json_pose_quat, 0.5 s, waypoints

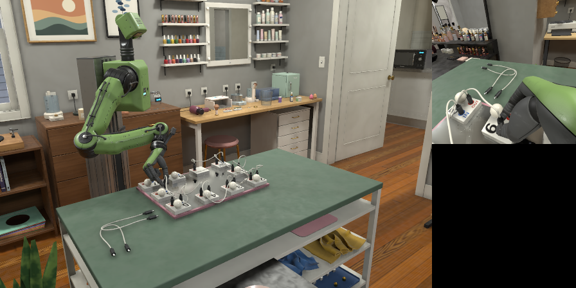R 361 -480 906, 53 -32 -78, -57 -82 -4, 0, tips 13 35 124, 16 57 126, 7 44 66, -10 42 59. Base. Camera 769 -1617 1415, -17 94 -29, 98 17 -2
{"arm": {"position": [0.361, -0.480, 0.906], "rotation": [0.078, 0.900, -0.286, 0.319], "gripper": 0.000, "thumb": [0.013, 0.035, 0.124], "index": [0.016, 0.057, 0.126], "middle": [0.007, 0.044, 0.066], "ring": [-0.010, 0.042, 0.059]}, "base": [0.000, 0.000, 0.000]}

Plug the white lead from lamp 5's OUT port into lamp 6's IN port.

{"arm": {"position": [0.361, -0.481, 0.900], "rotation": [0.074, 0.904, -0.274, 0.320], "thumb": [0.014, 0.043, 0.122], "index": [0.017, 0.049, 0.124]}}
